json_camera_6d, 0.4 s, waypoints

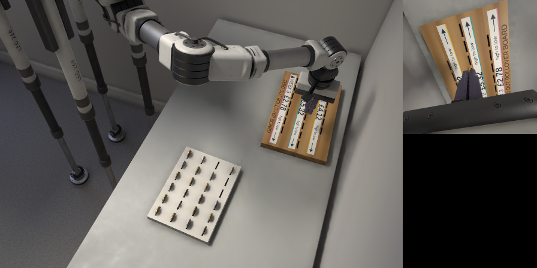R 324 -75 1138, 0 58 81, -93 -30 21, 2. Base. Camera 978, 0 -59 -81
{"arm": {"position": [0.324, -0.075, 1.138], "rotation": [-0.365, 0.757, -0.541, -0.931, -0.299, 0.210], "gripper": 0.002}, "base": [0.000, 0.000, 0.000]}

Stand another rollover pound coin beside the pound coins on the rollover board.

{"arm": {"position": [0.398, -0.118, 1.194], "rotation": [-0.405, 0.743, -0.533, -0.914, -0.333, 0.232], "gripper": 0.000}, "base": [0.000, 0.000, 0.000]}
